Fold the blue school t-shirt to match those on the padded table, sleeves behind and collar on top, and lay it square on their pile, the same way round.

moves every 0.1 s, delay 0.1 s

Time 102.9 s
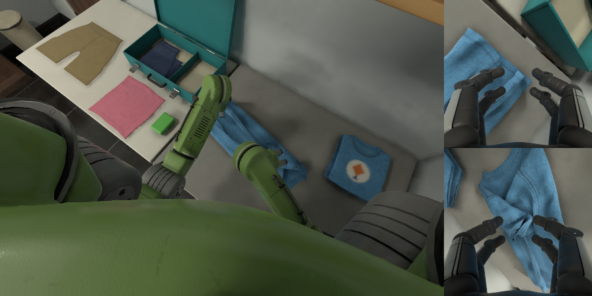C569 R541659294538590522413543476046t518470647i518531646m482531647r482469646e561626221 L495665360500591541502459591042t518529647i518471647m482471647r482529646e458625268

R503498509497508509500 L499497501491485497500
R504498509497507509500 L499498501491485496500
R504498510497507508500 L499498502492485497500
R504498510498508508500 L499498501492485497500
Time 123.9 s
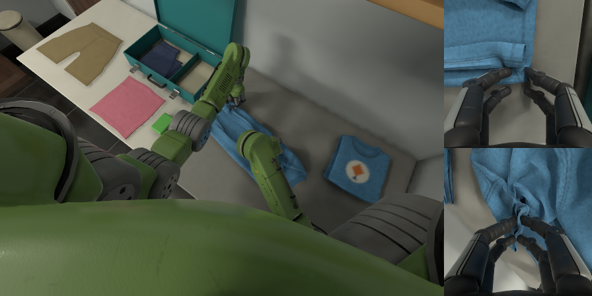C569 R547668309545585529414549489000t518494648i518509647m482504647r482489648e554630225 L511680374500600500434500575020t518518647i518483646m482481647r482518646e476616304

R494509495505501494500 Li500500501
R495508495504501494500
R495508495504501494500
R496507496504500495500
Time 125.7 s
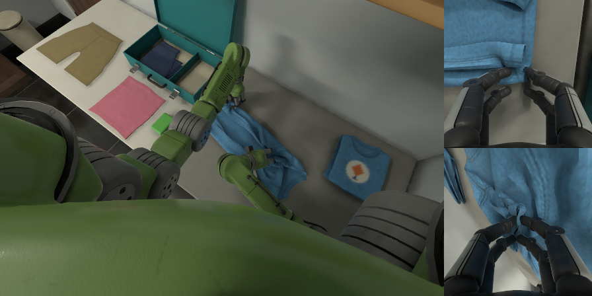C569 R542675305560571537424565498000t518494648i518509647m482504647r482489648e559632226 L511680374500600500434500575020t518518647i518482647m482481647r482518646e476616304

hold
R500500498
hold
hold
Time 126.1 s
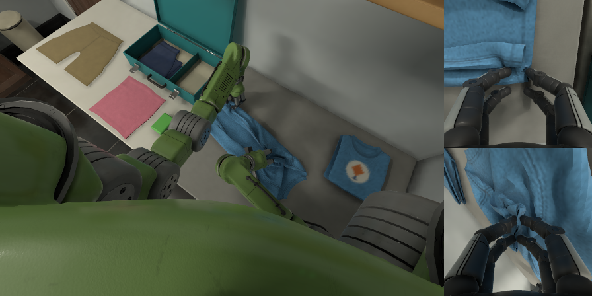C569 R542675304560571537424565498000t518494648i518509647m482504647r482489648e559632226 L511680374500600500434500575020t518518647i518482647m482481647r482518646e476616304

R499498500m500463473 L499497499t500502499i500498499m500499499r500502500
Rt500520487i500472483m500473481r500529482 L499495499t500507499i500491499m500493499r500508500
R499497499t500500496i500494495m500497495r500507494 L500493499t500509500i500489500m500491500r500510500
R499496498t500484498i500513499m500517499r500490498 L500491499i500492500
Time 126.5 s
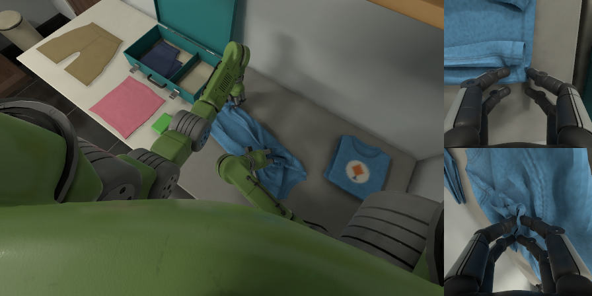C569 R542675304560571537424565498000t518493648i518509647m482504647r482489647e559632226 L510679374501600500434500575029t518523646i518478646m482478646r482522646e475616304

R498495498t500482499i500517500m500521500r500486500 L499489499
R498496498t500482501i500519502m500522501r500483501 L499489499i500499500
R497497497t500493501i500509501m500511501r500491501 L498492498
R496497495t500499500m500503500r500498500 L496494498
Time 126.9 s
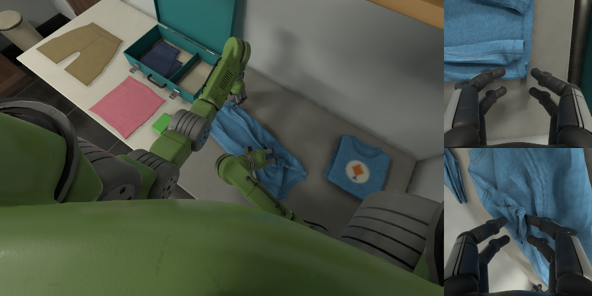C569 R541673304560571537424565498034t518474646i518524646m482525646r482475646e559632227 L510675373501600501434500575039t518527647i518472646m482473647r482528646e475615304

R494497494i500499500m500499500 L494494497
R493497493 L492495495
R492497493t500501500 L489496492
R492495492m500499500 L487496491
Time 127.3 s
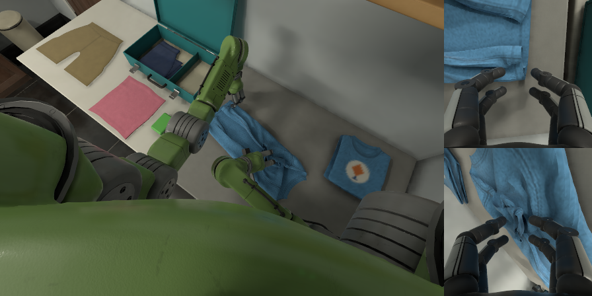C569 R539672301559571537424565498034t518475646i518525646m482525646r482475646e559631227 L508673372501600501434500575039t518527647i518472646m482473647r482528646e474615303

R491494491 L484496489
R491492492 L482497487
R492490493 L480499486
R492488493 L480500486
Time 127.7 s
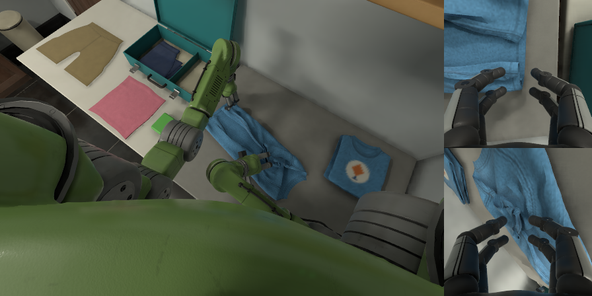C569 R535669298559571537424565498033t518476646i518524646m482525646r482475646e559629229 L501671367501600501434500575039t518527647i518472646m482473647r482528646e470618298

R493487493 L482501487
R495488494 L485501488
R497492497 L491500492
hold
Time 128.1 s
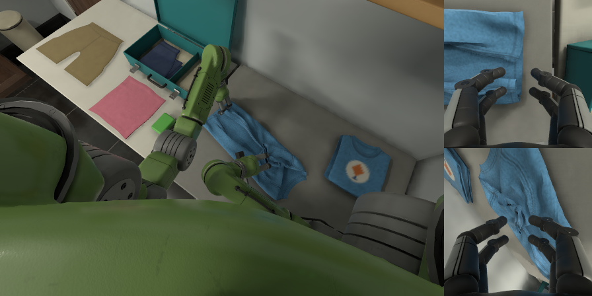C569 R533664296559571537424565498033t518476646i518524646m482525646r482475646e559626230 L494672362501600501433500575039t518527647i518472646m482473647r482528646e466620291

hold
hold
R503499502499501502500t500505500i500495500m500495500r500505500 L500501499t500499500m500502500r500499500
R505498504498502505500t500511500i500489500m500489500r500511500 L500502499t500495499i500506499m500508498r500493499
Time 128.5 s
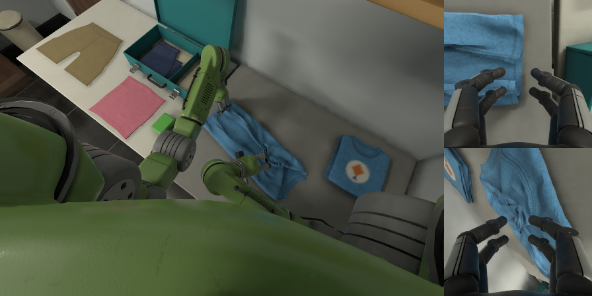C569 R533664296559572537424564498032t518476646i518524646m482525646r482475646e559626230 L493672362501600500434500575039t518527647i518472646m482473647r482528646e465620291

R507498506497502507500t500511500i500489500m500489500r500511500 L500502499499500500500t500498500i500501501m500502500r500498500
R508498507496501508500t500506498i500491497m500491497r500509497 L501502498t500497499i500504499m500505499r500496499
R509499508496502509500t500501500i500499500m500499500r500501500 L501502498500500499500t500501501i500500501m500498501r500501501
R509499508496502509500t500502499i500497499m500497499r500503499 L501503498500500499500
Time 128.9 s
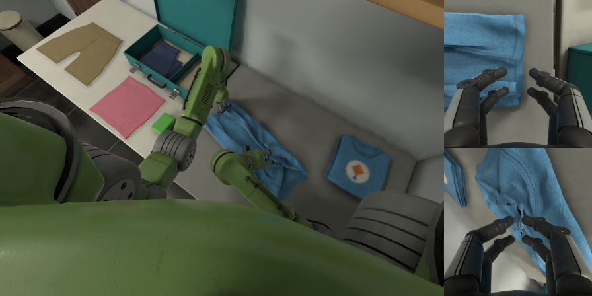C569 R536664299552579531417556497010t518487645i518513645m482513645r482487645e559627228 L494673362501600499434501575033t518524646i518475646m482477646r482524646e465621291

R509500508495502510500t500511497i500486495m500486495r500514495 L500503499
R509501508495503511500t500500501i500500501m500500501r500500501 L501503499499500499500
R509502508495503511500t500501500i500497500m500497500r500503500 L501504498m500499500
R509503508494502511500t500495502i500506503m500506503r500494503 L501504498
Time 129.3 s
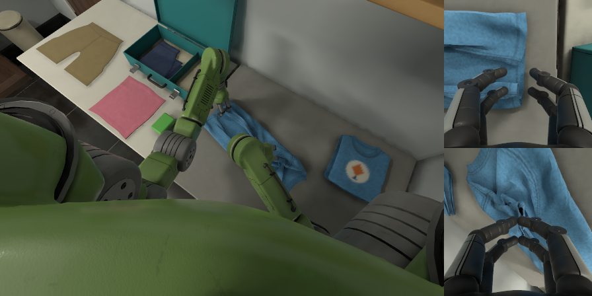C569 R539664303540589523409542497001t518491645i518508644m482508644r482492644e556629226 L494675362502600498434503575035t518525647i518475647m482476647r482525647e465621291

R508505507494502511500 L501504498
R507506506495503511500 L501504498500500499500
R507507505495503511500 L500504498499500499500
R506507505494503511500 L500503498
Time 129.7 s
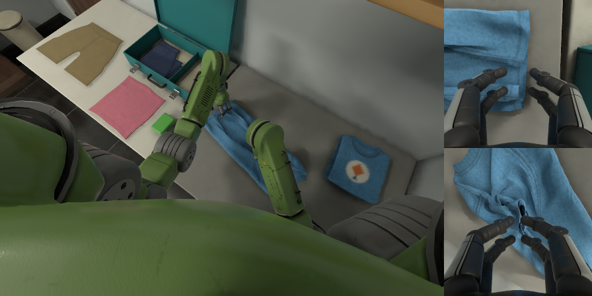C569 R542667306525596514403525498008t518488646i518512646m482512646r482488646e552630228 L495677361503600498434503575035t518525647i518475647m482475647r482525647e465622291

R505508505495503511500 L501503498
R504509504495502510500 L501504498
R504509502496502509500 L501503498499500499500
R503508502496502508500 L501502499
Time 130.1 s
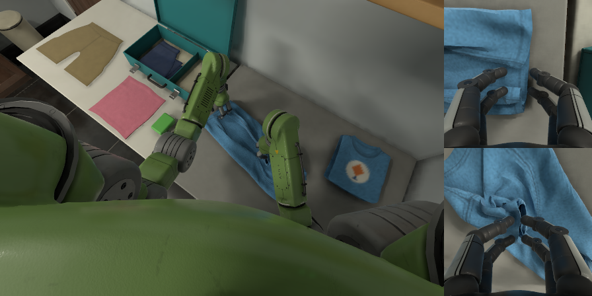C569 R544671308510599505400510500009t518487646i518512646m482513646r482487646e549631231 L495679360503600497434504575035t518525647i518475647m482475647r482525647e465623291

R502508501497502507500 L500502499
R501507501497501506500 L500502499
hold
hold
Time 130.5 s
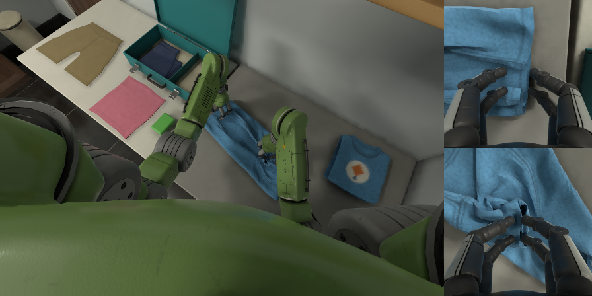C569 R545675308500600500400500502009t518487646i518512646m482513646r482487646e549632234 L495680360504600496434505575035t518525647i518475647m482475647r482525647e465623291

R500499499
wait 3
R500501499 L500500499
R500502499 L500501499
R500502500 L500502499
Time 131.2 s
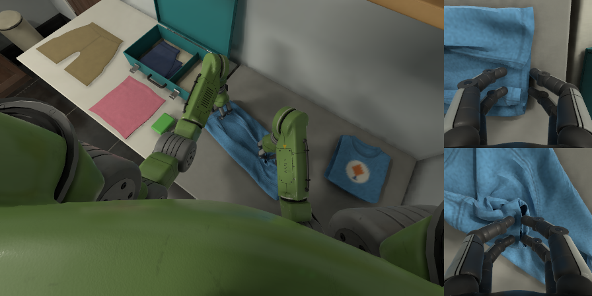C569 R545675308500600500400500502009t518487646i518512646m482513646r482487646e549632234 L495680360504600496434505575035t518525647i518475647m482475647r482525647e465623291

R499502500 L500502499
R499503499 L500503499
R500503499 L500503499
R500503499
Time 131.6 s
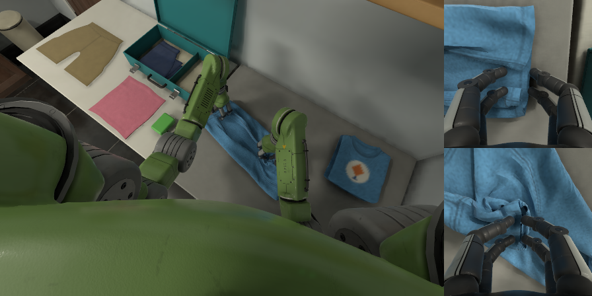C569 R545676308500600500400500502009t518487646i518512646m482513646r482487646e549632234 L495681360504600496434505575034t518525647i518475647m482475647r482525647e465623291

R500503500
R500503500 Lt500500499
R500503499
R500502499 Lm500499500
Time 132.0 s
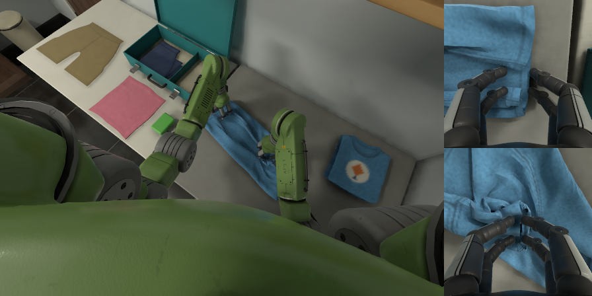C569 R545678309500600500400500502009t518487646i518512646m482513646r482487646e549633234 L495681361504600497434505575034t518525647i518475647m482475647r482525647e465623291

R500502499
R500502500 Lt500500501
hold
hold
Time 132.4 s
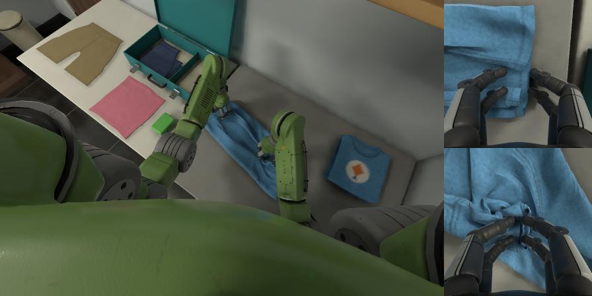C569 R545678309500600500400500502009t518487646i518512646m482513646r482487646e549633234 L495681361504600497434505575034t518525646i518475647m482475646r482525647e465623291

R500500499
hold
L500502498t500495500i500505500m500504500r500495500
L501502497
L502503496t500494500i500506500m500505500r500495500
L502502496t500494500i500506500m500505500r500495500
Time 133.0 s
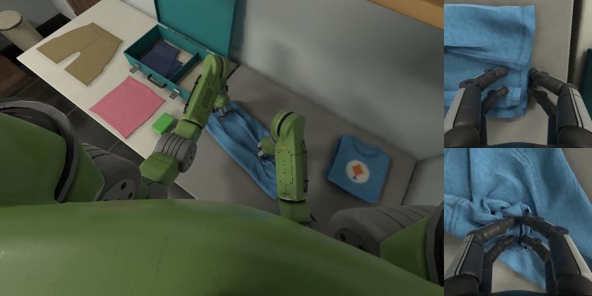C569 R545679309500600500400500502009t518487646i518512646m482513646r482487646e549633233 L496681360504600497434505575029t518523647i518478647m482477646r482522647e465623291

L502502496t500494500i500506500m500505500r500495500
L502503496t500494500i500506500m500505500r500494500
L502503496t500494500i500506500r500494500
L502503496t500494499i500506499m500504500r500494499
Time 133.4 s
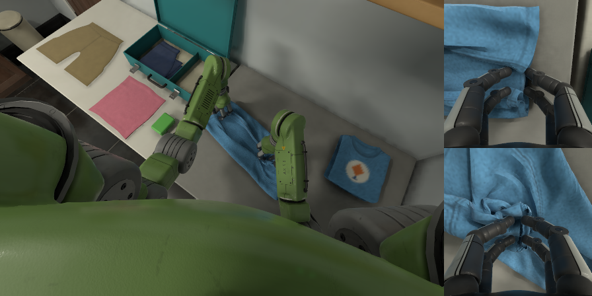C569 R545679309500600500400500502009t518487646i518512646m482513646r482487646e549633234 L496681360504600497434505575018t518517647i518483647m482482646r482517647e465624291

L502503496t500494499i500506499m500504500r500494499
L502503496t500494500i500506500m500504501r500494500
Rr500500501 L502502496i500505500m500504501
Rm500500501 L501503496t500495500i500505500m500504501r500495500
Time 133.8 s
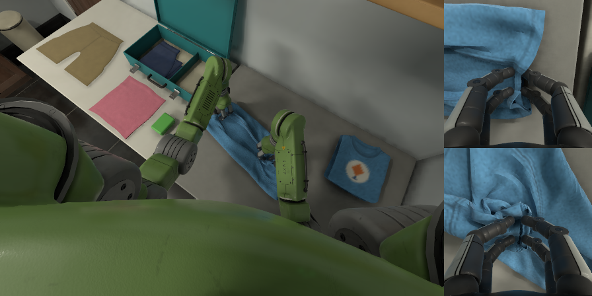C569 R545679309500600500400500502009t518487646i518512646m482513646r482487646e549633234 L498681358504600496434505575006t518510647i518488647m482487646r482511647e465624290

L501503497t500494499i500506499m500505500r500493499
Lt500493499i500506500m500505500r500493499
Lt500498499i500506500m500505500r500492499
Lt500496498i500504498m500503499r500495498
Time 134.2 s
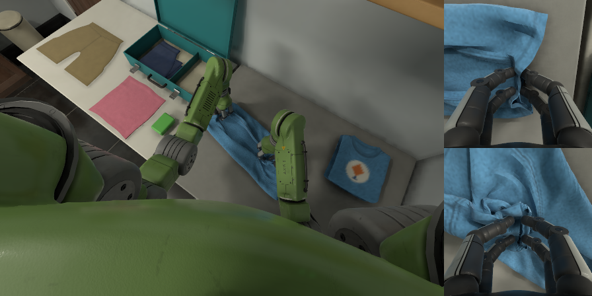C569 R545679309500600500400500502009t518487646i518512646m482512647r482487647e549633234 L498681358504600497434505575001t518508648i518491648m482490647r482509648e466624290

Lt500486493i500518491m500517492r500481490
Rm500500499r500500499 Lt500476488i500530482m500529483r500468481
L500503498t500471482i500538474m500537475r500461473
Li500538475m500537476
Rm500501500 Lt500472483r500462474
L500502498
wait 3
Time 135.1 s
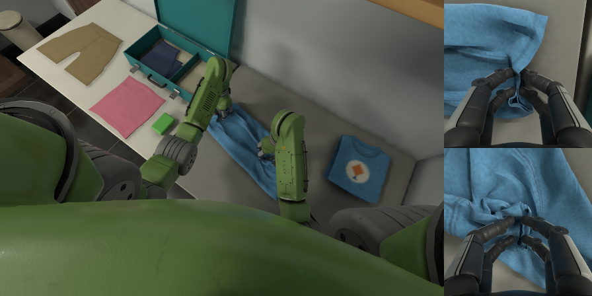C569 R545679309500600500400500502009t518487646i518512646m482513646r482488646e549633234 L498681358504600497434505575000t518507647i518491647m482491646r482507647e466624289

L501497497
L502492496
L502488496500500501500m500536476
L503485495
L504483494500500501500
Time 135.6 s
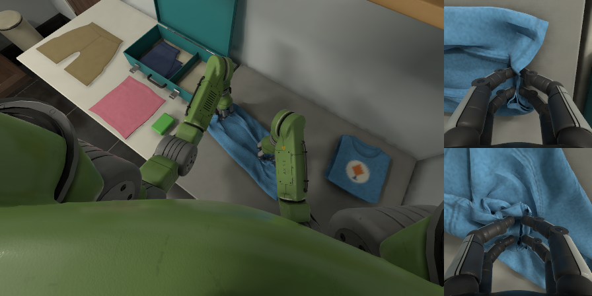C569 R545679308500600500400500502009t518487646i518512646m482513646r482488646e549633233 L499678357503600496433505575000t518507647i518491647m482491647r482507647e466623288

L504481494
L505481493
L506481491500500500500
L507481490501500501500
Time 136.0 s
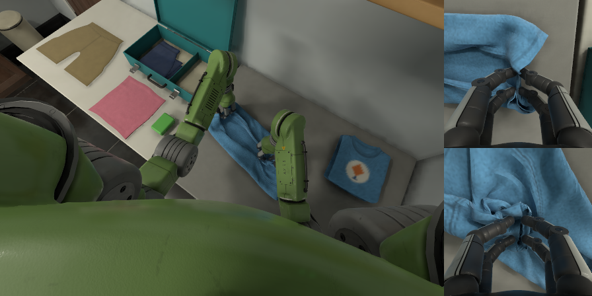C569 R545679309500600500400500502009t518487646i518512646m482513646r482488646e549633233 L500670354503600497433504575000t518507647i518491647m482491647r482507647e466621287

L508481490
L509480489
L509481488
L509482488500500500500
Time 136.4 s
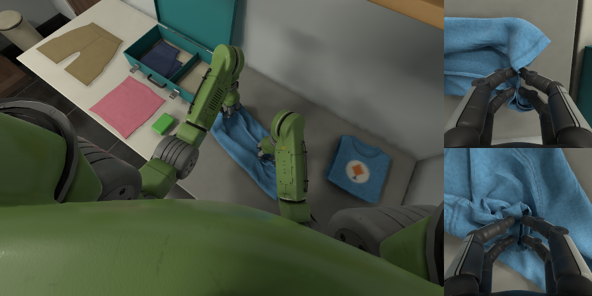C569 R545679309500600500400500502009t518487646i518512646m482513646r482488646e549633233 L504662350502600498433503575000t518507647i518491647m482491646r482507647e467618285

L510483488
L510484488500500501500
L510485487500500501500
Re500501500 L510486487e502487494
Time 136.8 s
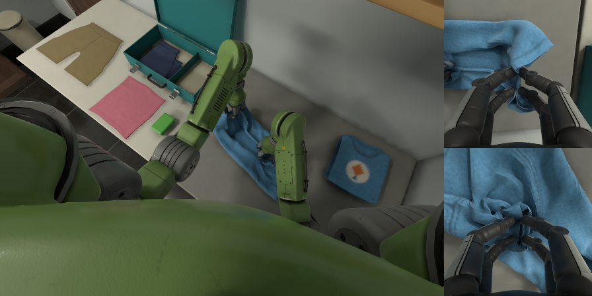C569 R545679309500600500400500502009t518487646i518512646m482513646r482488646e549633233 L508655345501600499433502575000t518507647i518491647m482491646r482507647e468614283

Re500502500 L510487488500500500500e502487494
L509489488
L509490489500500501500
L508491490
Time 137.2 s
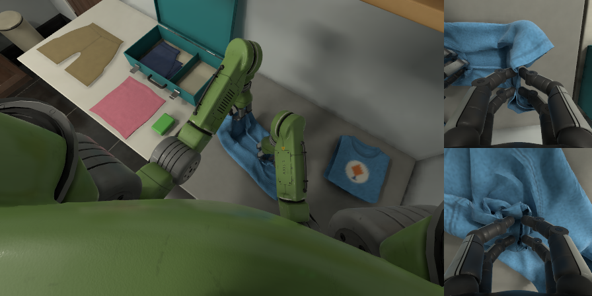C569 R545679309500600500400500502009t518487646i518512646m482513646r482488646e549634234 L512650340501600499433501575000t518507647i518491647m482491646r482507647e469611281

L507493492
L503496495
hold
hold
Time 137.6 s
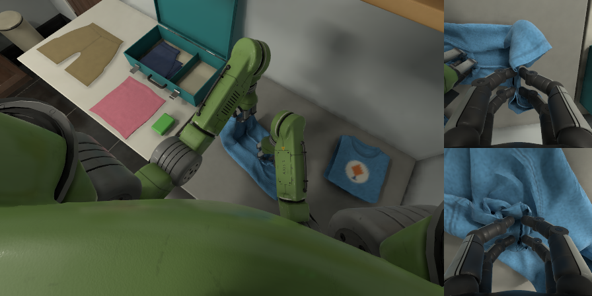C569 R545679309500600500400500502009t518487646i518512646m482513646r482488646e549634234 L515647337500600499433501574000t518507647i518491647m482491646r482507647e470609280

hold
R500497499500501500500t500495500i500505500m500505500r500495500 L500500499501500500500
R500493499i500506500
R500491499i500505500
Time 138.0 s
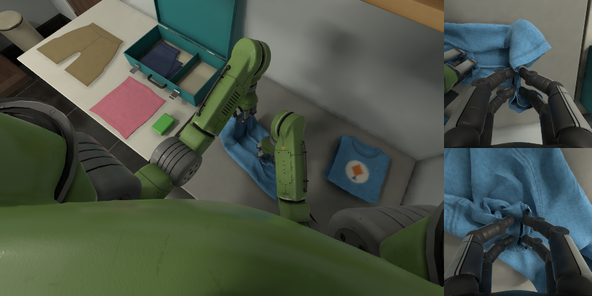C569 R545678308500600500400500503013t518485646i518514646m482515646r482486646e549634233 L515647337500600500433500574000t518507647i518491647m482491646r482507647e470609280

R500490499 L499499499
R501490499
R503490498
R505491496r500499500
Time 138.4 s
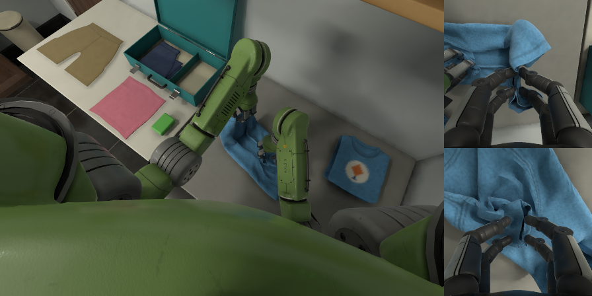C569 R546674308500600500400500503019t518482646i518518646m482518646r482483646e549633234 L515647337500600500433500574000t518507647i518491647m482491646r482507647e470609280

R508491495
R511491494
R512493493
R513495492
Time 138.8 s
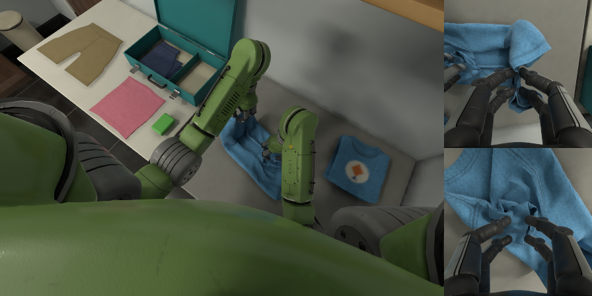C569 R549671306500600500400500503019t518482646i518518647m482518646r482482646e548631233 L515647337500600500433500574000t518507647i518491647m482491646r482507647e470609280

R513498492
R513502492
R513505493
R512507493
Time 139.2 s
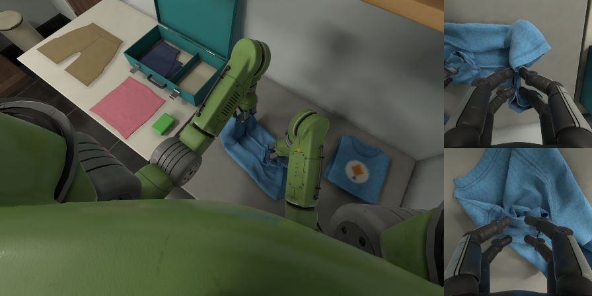C569 R555671303500600500400500503019t518482646i518518647m482518646r482482646e548630230 L515647337500600500433500574000t518507647i518491647m482491646r482507647e470609280

R509508493500500500500
R506508495
R503508497
R502508498
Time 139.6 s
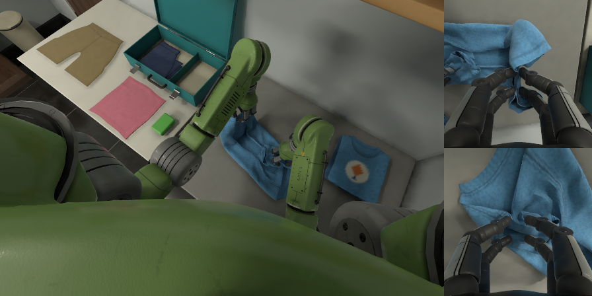C569 R559674301499600500400499503019t518482646i518518647m482518646r482482646e547631228 L515647337500600500433500574000t518507647i518491647m482491646r482507647e470609280

R501508499
R500509499
R499508499
R499504499
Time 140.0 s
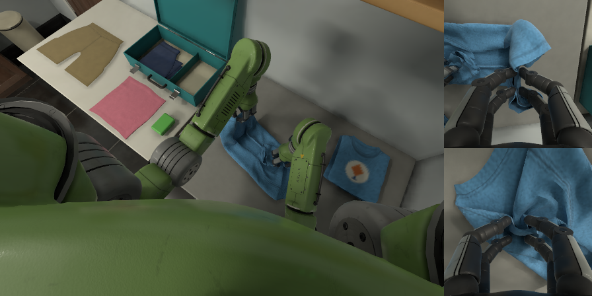C569 R559678301500600500400500503019t518482646i518518646m482518646r482482646e547633227 L515647337500600500433500574000t518507647i518491647m482491646r482507647e470609280

hold
hold
hold
R500495499500501500500
R500491499500502500500
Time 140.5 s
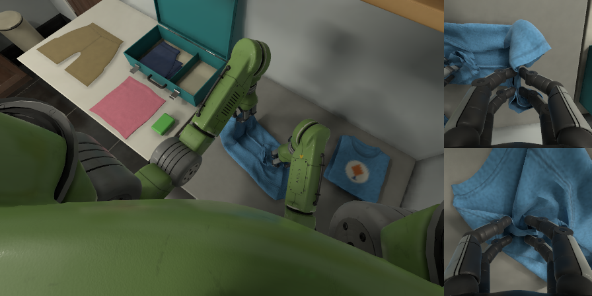C569 R559679301500600500400500503019t518482646i518518647m482518646r482482646e547633227 L515647337500600500433500574000t518507647i518491647m482491646r482507647e470609280

R499488499500502500500
R499487499500502500500
R499487498500502500500
R499487497500502500500 L500499499
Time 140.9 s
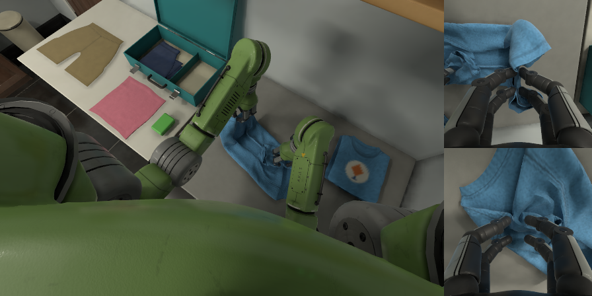C569 R559674301499600500400499506019t518482646i518518647m482518646r482482646e547631227 L515647337500600500433500574000t518507647i518491647m482491646r482507647e470609280

R497486494500502500500 L502496496
R496485490500502500500 L505494493
R495485486 L507492490
R495487483500502500500 L508491488
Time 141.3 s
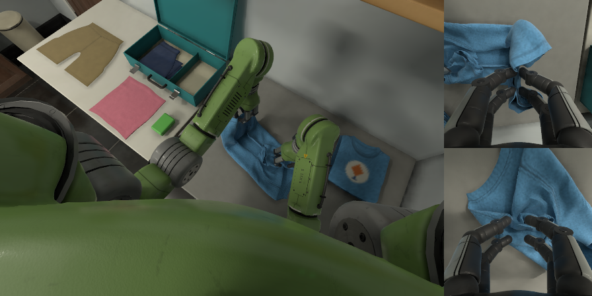C569 R558668298500600500400499509019t518482646i518518647m482518646r482482646e546629225 L517646335500600500433500574000t518507647i518491647m482491646r482507647e470608279

R494490483499502500500 L510490487
R494493483499502500500 L511490487
R494495483500502500500 L511491486
R495496483500502500500 L512492485
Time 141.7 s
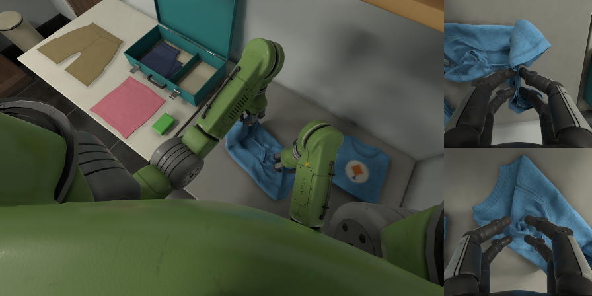C569 R556664291500600500401500512019t518482646i518518647m482518646r482482646e546626219 L521642330500600500433500574000t518507647i518491647m482491646r482507647e471606278

R495497482500502500500 L513493484
R495497482499502500500 L513494483
R495497482499502500500 L513495483
R495498482500502500500 L513495484
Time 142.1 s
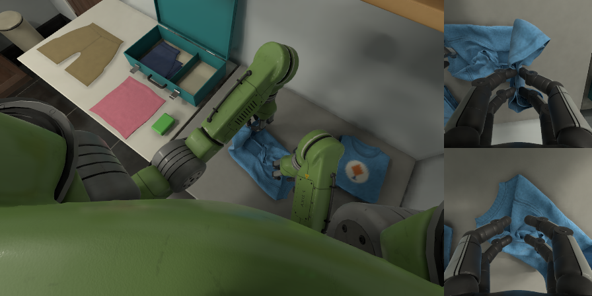C569 R554662284500600500401500515019t518482646i518518647m482518646r482482646e545624212 L527639323500600500433500574000t518507647i518491647m482491646r482507647e473604276

R495499483500502500500 L512495485
R495499483e500493483 L512497485
R496499484500502500500 L511498486
R497499485500502500500 L510498487
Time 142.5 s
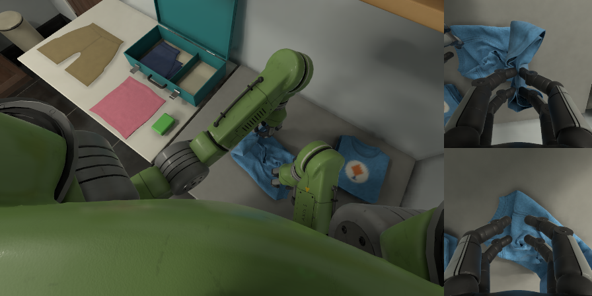C569 R552662276500600500401500517019t518482646i518518647m482518646r482482646e545623204 L533638317500600500433500574000t518507647i518491647m482491646r482507647e475603275

R497499487500502500500 L509498488
R497500489499502500500 L508498490
R498500494 L504499494
hold
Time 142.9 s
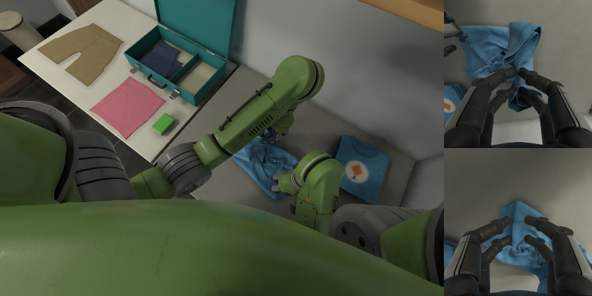C569 R551662271500600500402500520019t518482646i518518647m482518646r482482646e545622198 L536637313500600500433500574000t518507647i518491647m482491646r482507647e476603274

hold
hold
hold
R499499499
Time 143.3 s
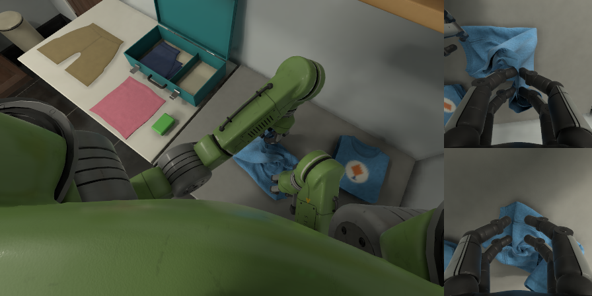C569 R551662271500600500402500520019t518482646i518518647m482518646r482482646e545621198 L536638313500600500433500574000t518507647i518491647m482491646r482507647e477603273

L497499501 B500500497
L495500502500499500500 B500500493
L494500503500498500500 B500500490
L494500502500498500500 B500500491
